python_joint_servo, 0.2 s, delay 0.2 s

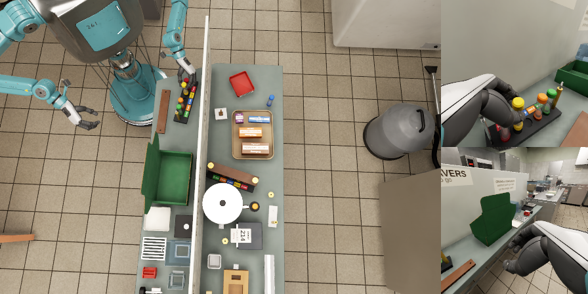R joints -11 78 -13 137 21 -41 110, 403 -266 239, 27 58 -76, 91 -42 0, 26, tips 15 26 124, 24 67 126, 7 67 126. L joints 9 37 -39 115 -4 -53 102, 454 159 114, 33 -55 -77, -85 -52 0, 17, tips 15 -29 124, 24 -60 126, 6 -63 125. Torso joints 409. Base. Camera 1091 -103 1504, -20 15 -97, 60 80 0
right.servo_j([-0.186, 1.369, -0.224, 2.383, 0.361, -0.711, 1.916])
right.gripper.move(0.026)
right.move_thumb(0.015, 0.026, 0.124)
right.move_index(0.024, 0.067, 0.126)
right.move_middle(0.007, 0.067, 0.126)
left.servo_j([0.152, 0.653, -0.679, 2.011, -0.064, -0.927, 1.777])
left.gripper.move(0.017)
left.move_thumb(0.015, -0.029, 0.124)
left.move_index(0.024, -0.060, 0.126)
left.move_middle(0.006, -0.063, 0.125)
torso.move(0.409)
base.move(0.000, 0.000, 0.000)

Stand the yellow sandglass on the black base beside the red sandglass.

left.servo_j([0.147, 0.650, -0.677, 2.007, -0.071, -0.922, 1.780])
left.gripper.move(0.002)
left.move_thumb(0.017, -0.043, 0.121)
left.move_index(0.022, -0.051, 0.123)
left.move_middle(0.006, -0.057, 0.123)
